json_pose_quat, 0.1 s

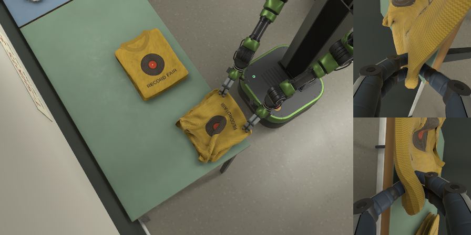R 580 6 851, 83 36 -42, 39 16 91, 6, tips 0 -13 144, 12 8 147, -12 12 147. L 587 227 852, 89 19 -42, -41 -9 -91, 4, tips 0 13 147, 12 -8 149, -12 -9 148. Base. Camera 1144 485 2715, -15 -26 -96, -84 54 -1
{"right": {"position": [0.580, 0.006, 0.851], "rotation": [0.296, 0.465, 0.703, 0.449], "gripper": 0.006, "thumb": [0.000, -0.013, 0.144], "index": [0.012, 0.008, 0.147], "middle": [-0.012, 0.012, 0.147]}, "left": {"position": [0.587, 0.227, 0.852], "rotation": [0.418, -0.657, 0.528, -0.340], "gripper": 0.004, "thumb": [0.000, 0.013, 0.147], "index": [0.012, -0.008, 0.149], "middle": [-0.012, -0.009, 0.148]}, "base": [0.000, 0.000, 0.000]}

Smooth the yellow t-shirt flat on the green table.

{"right": {"position": [0.589, 0.005, 0.882], "gripper": 0.000, "thumb": [0.000, 0.008, 0.134], "index": [0.012, -0.013, 0.137], "middle": [-0.012, -0.007, 0.138]}, "left": {"position": [0.594, 0.228, 0.883], "rotation": [0.418, -0.657, 0.527, -0.340], "gripper": 0.000, "thumb": [0.000, -0.003, 0.141], "index": [0.012, 0.005, 0.142], "middle": [-0.012, 0.001, 0.143]}}
